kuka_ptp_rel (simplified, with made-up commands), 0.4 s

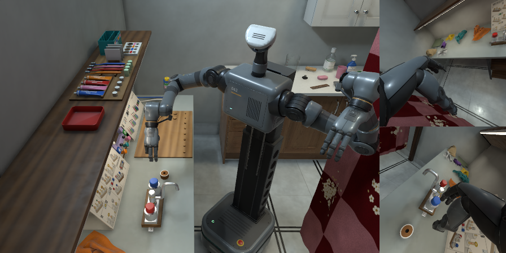R joints 2 66 -12 128 66 -61 -1, 492 -252 215, 0 0 -100, 76 65 0, 59, tips 16 9 124, 27 85 125, 6 85 124, -13 40 67. L joints -24 67 89 135 107 -114 23, 266 441 545, 0 0 -100, -100 0 0, 96, tips 17 13 122, 29 -106 123, 6 -107 125, -18 -107 121. Torso joints 776. Base. Camera 1124 593 1158, -58 -56 -60, -69 72 0

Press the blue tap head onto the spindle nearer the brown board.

END
